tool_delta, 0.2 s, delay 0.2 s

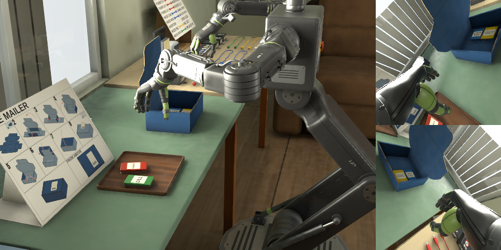R 69 541 2151, 1 100 1, -95 1 -31, 40, tips 15 19 124, 21 74 125, 4 74 125, -12 75 122, -28 77 109. L -110 581 1570, 0 100 0, 69 0 -72, 84, tips 15 3 124, 21 -96 126, 4 -97 125, -12 -97 121, -27 -96 107. Base. Camera 727, 0 37 93, 100 1 0

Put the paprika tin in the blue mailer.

R500500500500500500501t500500500i500500500m499500500r500500500l500500500 L415532504499500437501t500500500i500500500m500500500r500499500l500498499 B500500500
